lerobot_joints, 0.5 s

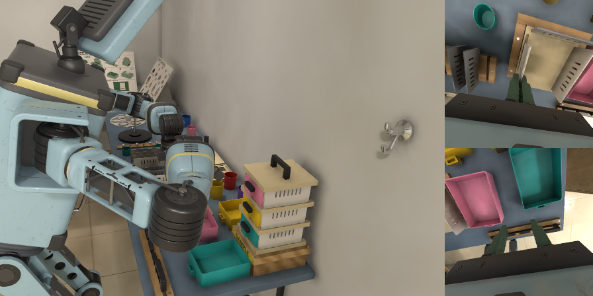R joints 100 59 -86 135 83 -90 76, 346 -231 143, -1 0 -100, 0 -100 0, 48. L joints 86 31 -80 119 71 -98 84, 379 97 91, -1 1 -100, -1 -100 -1, 4. Torso joints 453. Base. Camera 97 -1061 738, 35 85 -40, 93 -36 6
{"right_j1.pos": 100.0, "right_j2.pos": 58.7, "right_j3.pos": -86.2, "right_j4.pos": 134.8, "right_j5.pos": 82.5, "right_j6.pos": -90.3, "right_j7.pos": 75.9, "right_grip.pos": 44, "left_j1.pos": 86.4, "left_j2.pos": 30.8, "left_j3.pos": -79.9, "left_j4.pos": 118.6, "left_j5.pos": 70.7, "left_j6.pos": -97.8, "left_j7.pos": 84.2, "left_grip.pos": 3, "t1.pos": 453.1, "forward.pos": 0.0, "left.pos": 0.0, "turn_left.pos": 0.0}

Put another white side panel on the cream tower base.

{"right_j1.pos": 100.0, "right_j2.pos": 58.8, "right_j3.pos": -86.2, "right_j4.pos": 134.8, "right_j5.pos": 82.5, "right_j6.pos": -90.3, "right_j7.pos": 75.9, "right_grip.pos": 44, "left_j1.pos": 85.6, "left_j2.pos": 30.8, "left_j3.pos": -80.5, "left_j4.pos": 118.0, "left_j5.pos": 69.5, "left_j6.pos": -96.9, "left_j7.pos": 83.8, "left_grip.pos": 0, "t1.pos": 453.1, "forward.pos": 0.0, "left.pos": 0.0, "turn_left.pos": 0.0}
